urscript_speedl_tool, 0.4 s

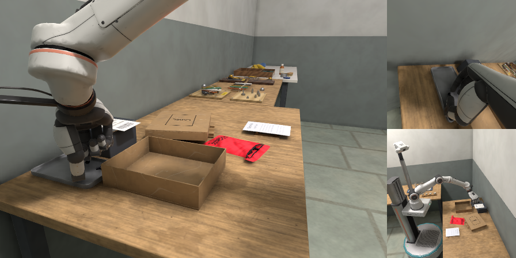R -250 277 489, 0 100 0, -34 0 94, 4, tips 24 48 155, 26 85 157, 9 61 106, -14 57 94, -30 56 85. Base. Camera 283, 0 33 95, 100 -1 0

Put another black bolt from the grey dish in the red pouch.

speedl(in_tool([0.000, 0.001, 0.005, 0.00, 0.00, 0.00]), a=5)
rq_move(249)
set_thumb([0.000, 0.003, 0.002])
set_index([0.000, 0.000, 0.000])
set_middle([0.000, 0.000, 0.000])
set_ring([0.000, 0.000, 0.000])
set_little([0.000, 0.000, 0.000])
set_base([0.000, 0.000, 0.000])
